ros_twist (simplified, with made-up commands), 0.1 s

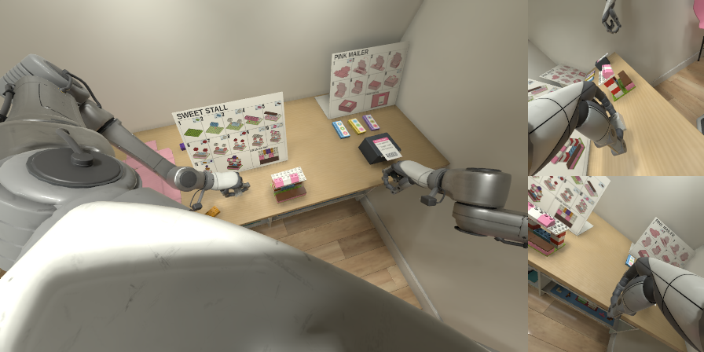R 532 -252 163, 0 0 -100, 78 63 0, 0, tips 19 46 122, 20 59 123, 7 47 73, -11 45 66. L 337 238 55, 13 -15 -98, -67 72 -19, 14, tips 16 -29 122, 18 -71 123, 7 -48 68, -11 -46 61. Base. Head 24 61. Camera 114 27 722, 44 20 -88, 41 -91 0

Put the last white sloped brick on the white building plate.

right_twist: {linear: {x: 0.000, y: 0.000, z: 0.000}, angular: {x: 0.00, y: 0.00, z: 0.00}}
right_gripper: {position: 0.000}
right_thumb: {thumb_x: 0.000, thumb_y: 0.000, thumb_z: 0.000}
right_index: {index_x: 0.000, index_y: 0.000, index_z: 0.000}
right_middle: {middle_x: 0.000, middle_y: 0.000, middle_z: 0.000}
right_ring: {ring_x: 0.000, ring_y: 0.000, ring_z: 0.000}
left_twist: {linear: {x: 0.079, y: -0.094, z: 0.168}, angular: {x: 0.08, y: 0.06, z: 0.62}}
left_gripper: {position: 0.000}
left_thumb: {thumb_x: 0.001, thumb_y: 0.005, thumb_z: 0.010}
left_index: {index_x: 0.000, index_y: 0.000, index_z: 0.000}
left_middle: {middle_x: 0.000, middle_y: 0.000, middle_z: 0.000}
left_ring: {ring_x: 0.000, ring_y: 0.000, ring_z: 0.000}
cmd_vel: {linear: {x: 0.000, y: 0.000}, angular: {z: 0.00}}
head: {pan: 0.00, tilt: 0.00}
